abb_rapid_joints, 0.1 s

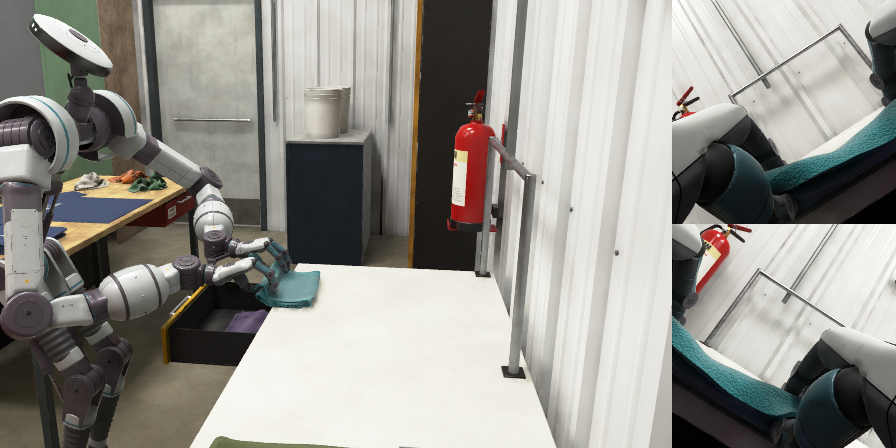R joints 30 29 -42 113 -49 -44 74, 693 -68 832, 75 6 -66, 66 6 75, 4, tips 21 48 151, 29 72 154, 6 73 154. L joints 62 48 -83 114 -45 -64 102, 691 110 835, 74 -7 -67, -67 7 -74, 3, tips 21 -47 152, 29 -70 155, 6 -70 154. Torso joints 486. Base. Camera 1114 -1736 1502, -13 96 -26, 99 13 0
T_ROB_R: MoveAbsJ [29.7,28.8,-41.9,112.5,-48.9,-43.8,74.2], vmax, fine, tool0;
T_ROB_R: g_MoveTo 4.1;
T_ROB_R: Set_thumb [21.4,47.8,151.3];
T_ROB_R: Set_index [28.5,72.0,154.0];
T_ROB_R: Set_middle [5.7,72.7,154.1];
T_ROB_L: MoveAbsJ [61.5,47.8,-82.9,114.2,-44.9,-63.7,102.3], vmax, fine, tool0;
T_ROB_L: g_MoveTo 2.9;
T_ROB_L: Set_thumb [21.0,-47.1,152.1];
T_ROB_L: Set_index [28.7,-70.4,154.7];
T_ROB_L: Set_middle [6.1,-70.4,154.5];
Set_torso [486.1];
Set_base [0.0,0.0,0.0];

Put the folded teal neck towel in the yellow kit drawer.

T_ROB_R: MoveAbsJ [30.4,29.6,-42.3,114.8,-44.7,-46.1,70.9], vmax, fine, tool0;
T_ROB_R: g_MoveTo 0.0;
T_ROB_R: Set_thumb [25.3,74.5,139.5];
T_ROB_R: Set_index [28.8,50.1,145.0];
T_ROB_R: Set_middle [6.2,62.1,149.5];
T_ROB_L: MoveAbsJ [62.5,48.7,-82.9,116.4,-41.7,-64.2,100.7], vmax, fine, tool0;
T_ROB_L: g_MoveTo 0.0;
T_ROB_L: Set_thumb [24.9,-77.2,138.9];
T_ROB_L: Set_index [28.7,-47.4,144.7];
T_ROB_L: Set_middle [6.6,-59.0,149.1];
Set_base [0.0,-0.2,0.0];
